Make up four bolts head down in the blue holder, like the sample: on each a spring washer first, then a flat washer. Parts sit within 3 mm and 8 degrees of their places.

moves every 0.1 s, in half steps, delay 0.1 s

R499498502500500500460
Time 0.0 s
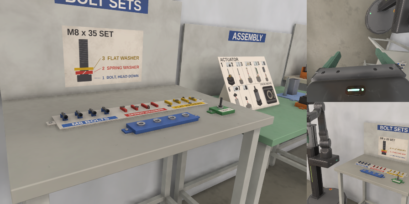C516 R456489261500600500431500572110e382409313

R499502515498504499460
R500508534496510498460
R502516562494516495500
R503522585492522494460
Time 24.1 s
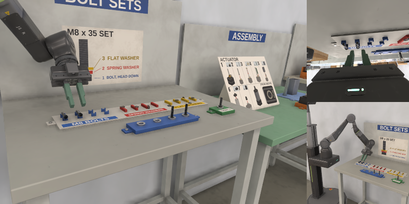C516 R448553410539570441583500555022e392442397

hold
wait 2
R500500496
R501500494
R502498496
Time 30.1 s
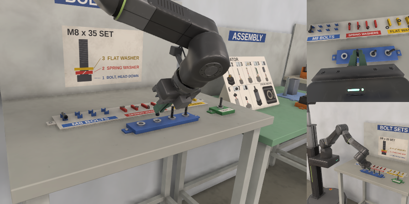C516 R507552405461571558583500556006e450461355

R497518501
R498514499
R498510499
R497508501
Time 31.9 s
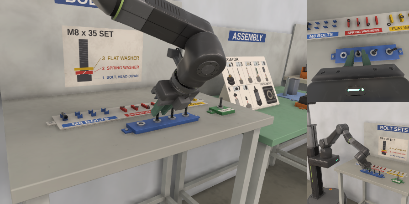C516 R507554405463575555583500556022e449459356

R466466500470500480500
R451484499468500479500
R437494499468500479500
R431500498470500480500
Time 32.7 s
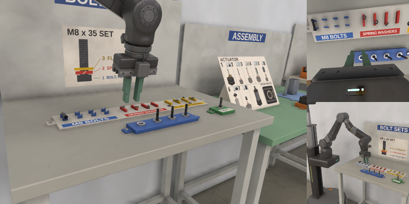C516 R485546405491599513583500555022e421435366

R431502498470500480500
R431502498470500480500
R431504498470500480500
R433504499470500480500
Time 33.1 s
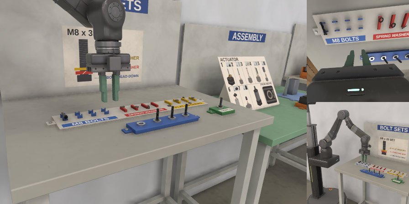C516 R471547405506599490583500555022e408429371

R433504499469500482500
R431502498469500482500
R432504496470500480500
R436506498470500480500
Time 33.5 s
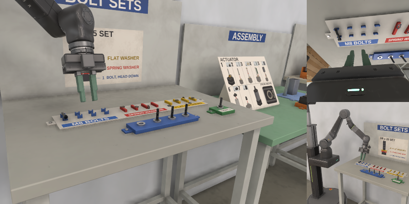C516 R456548405521592468583500556022e397429378

R440506498470502480500
R450510496473502482500
R462518496476500485500
R474520498480500490500
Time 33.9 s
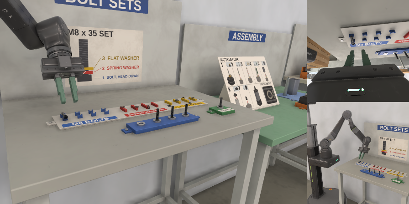C516 R443550404534579449583499555022e389432388

R488516498488500494500
R496510498496500495500
R499504497498500499500
hold
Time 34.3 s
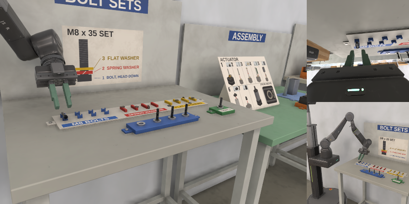C516 R439553404539571441583500555022e387438394

R499500497500500500500
hold
hold
hold
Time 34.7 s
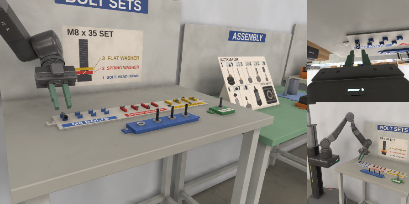C516 R439554404539571441583500555022e387438395

hold
R503498495
hold
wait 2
R500512500
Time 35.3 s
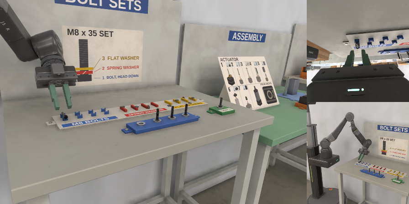C516 R440554404539571441583500555022e387438394

R500524500
R499526497
R499520497
R499510497
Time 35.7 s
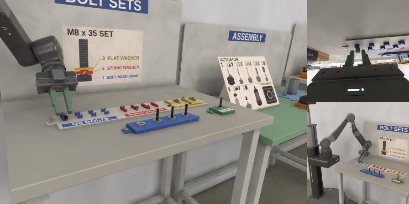C516 R440558404539571441583500555022e388440397

hold
hold
R499498497500500500478
hold
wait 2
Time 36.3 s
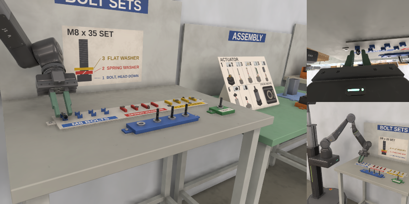C516 R440559404539570441583500555022e388441398

hold
hold
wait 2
R501484498505500503500
R501468498509500505500
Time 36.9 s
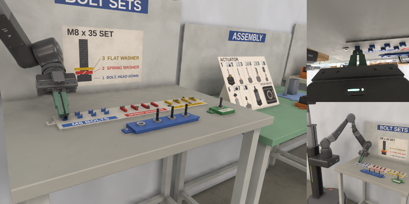C516 R440559404539570441583500555006e388441398

R506456497519500512500
R513456496527500518500
R526468493530500520500
R538482493530500520500
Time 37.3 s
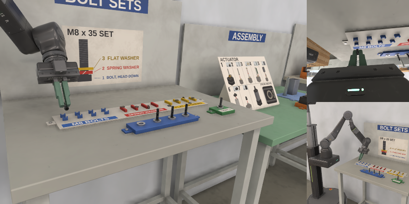C516 R441551404533581451583500555006e388432387

R547492493531500518500
R551496493531500518500
R554496492530500520500
R555496490530500520500
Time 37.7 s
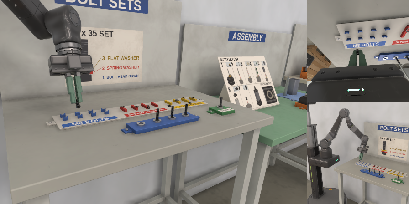C516 R451549403519594471583500555006e395427376

R554496492531500518500
R554496492531500518500
R554496492530500520500
R554496492530500520500
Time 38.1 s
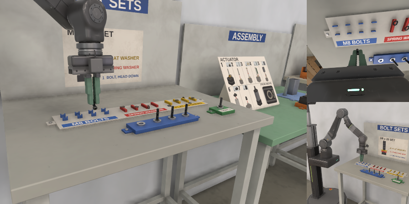C516 R463548401505600494583500555006e404426368

R552498491532500521500
R552498491532500521500
R554496492530500520500
R554496492530500520500
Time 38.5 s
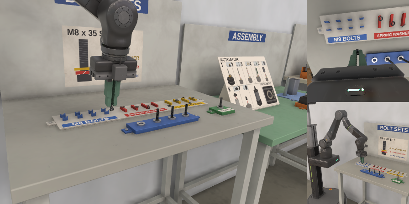C516 R475548400488598517583500555006e417430362

R552496491531500518500
R551498493531500518500
R546502495530500520500
R539506495530500520500
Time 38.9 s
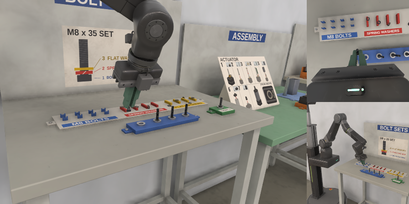C516 R487548398475589539583500555006e431438356

R530510495527500517500
R522514496522500514500
R511514497517500511500
R503512499510500507500
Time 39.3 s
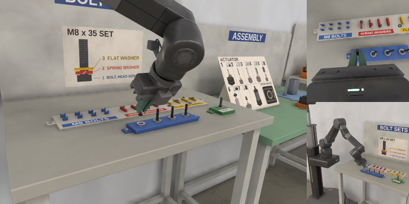C516 R495550397463575555583500555006e443449352

hold
hold
R497498501
hold
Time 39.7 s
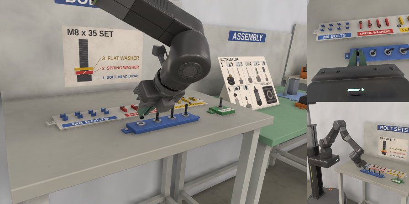C516 R496552397461571558583500555006e445452351

hold
hold
R495498502
hold
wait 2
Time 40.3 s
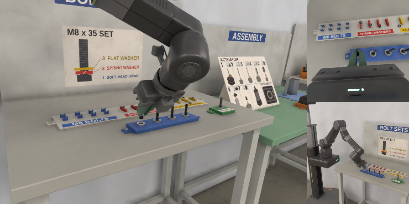C516 R495552397461571558583500555006e445452351

R497508501
R497516501
R497518501
R496512498
R496510498
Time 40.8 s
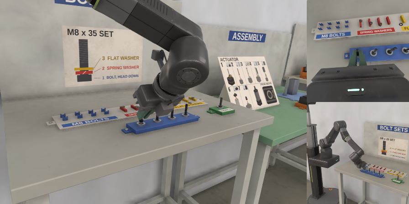C516 R495555398461571558583500555006e446453351

R497508501
R497506501
hold
hold
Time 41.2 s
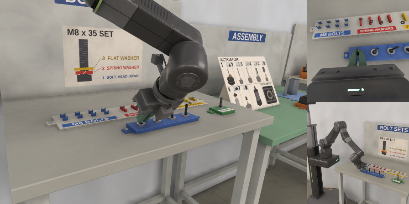C516 R495557397461571559583500555006e447454351

R497500501500500500512
hold
hold
hold
hold
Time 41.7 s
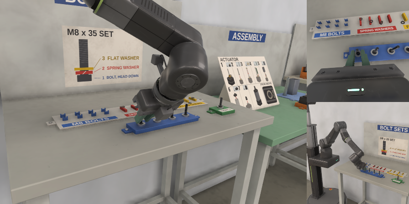C516 R495557398461571559583500555018e447454351

hold
R498490499496502498500
R498474499489506499500
R495456502480512499500
R489442503472516497500
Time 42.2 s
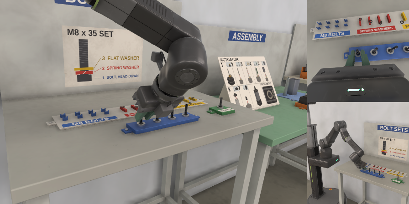C516 R495555397462573557584502554018e445452352

R478440511468520497500
R463448524468522497500
R454462528471520496500
R454470528473518495500
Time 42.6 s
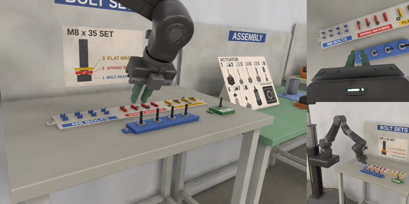C516 R491543400471585544591511539018e433440355

R461476523479514496500
R474484516487510495500
R486492506492506498500
hold
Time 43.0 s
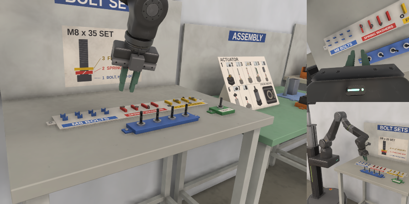C516 R483538405479592533595513527018e422432359

R497498501
hold
hold
B499498502
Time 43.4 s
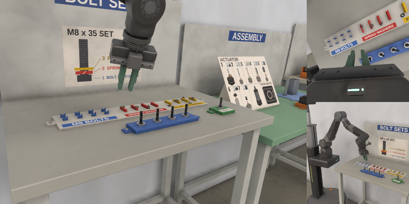C516 R483538406479592532596513526018e421432359

B498491509
B496482518
B494472528
B492463537
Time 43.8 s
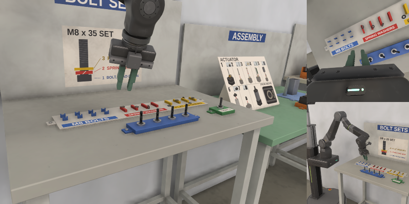C516 R482538406478592531595513528018e422432358

B491455545
B490449551
B489443557
B489438562
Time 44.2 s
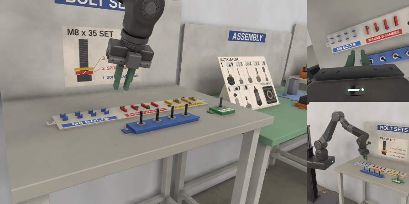C516 R479538406474592528590513541018e426432351

B489435565
B488434566
B488434566
B489435565
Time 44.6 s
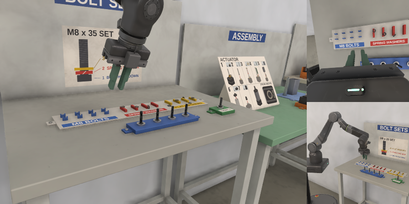C516 R476538406470592523582513556018e434432342

B489438563
B489442559
B490447553
B491454546
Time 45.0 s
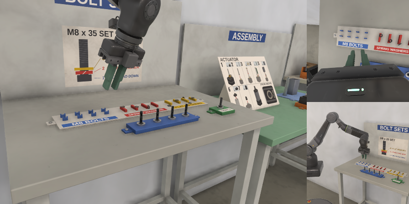C516 R471538406465592516568513572018e443432334

B492462539
B494470530
B495479521
B497488512
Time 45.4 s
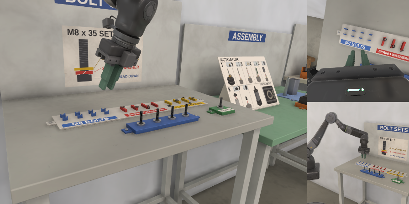C516 R469538405464592512559513579018e450432331

B499495505
B501494504
B503488508
B504479514
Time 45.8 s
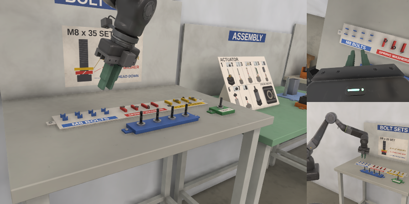C516 R468538405463592511557513581018e452432330

B506472519
B507465523
B508459528
B509453532
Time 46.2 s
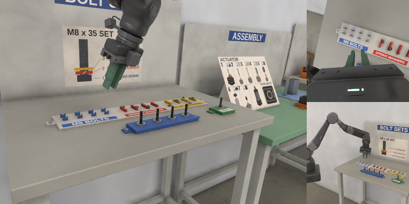C516 R471538408463592509553513584018e459432333

B511449535
B512444538
B513440541
B514437544
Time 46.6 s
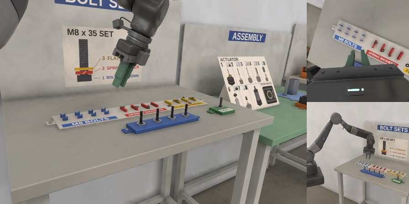C516 R477538415462592505543513589018e473432338

B515434546
B516432547
B516431547
B515431547
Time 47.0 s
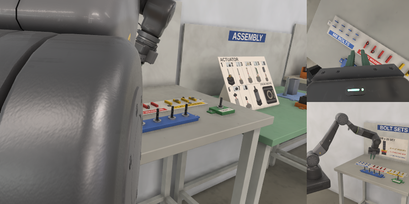C516 R483538424462592499530513594018e489432348

B515431547
B515433546
B515435545
B514438543
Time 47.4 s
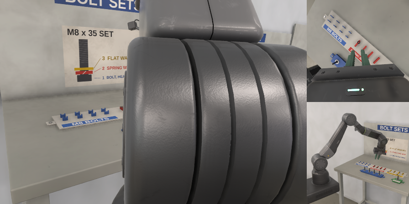C516 R489538435462592494516513598018e505432360

B513441541
B512445538
B511449535
B509455531
